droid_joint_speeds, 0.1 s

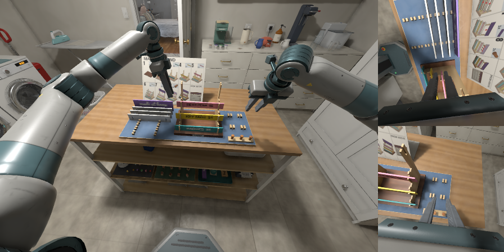R joints 83 48 -67 119 -110 99 65, 632 -248 1026, 43 -1 -90, -1 -100 0, 32. L joints 87 26 -66 75 90 -102 -42, 714 140 1036, 0 -22 -97, 100 -1 0, 20. Torso joints 663. Base. Head 4 45. Camera 138 5 1390, 70 5 -71, 7 -100 0

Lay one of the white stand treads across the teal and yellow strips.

[0.00, 0.00, 0.00, 0.00, 0.00, 0.00, 0.00, 0.75, -0.14, 0.28, -0.10, 0.19, -0.20, -0.05, -0.13, 0.85, 0.000, 0.000, 0.000, 0.00, 0.00, 0.00]
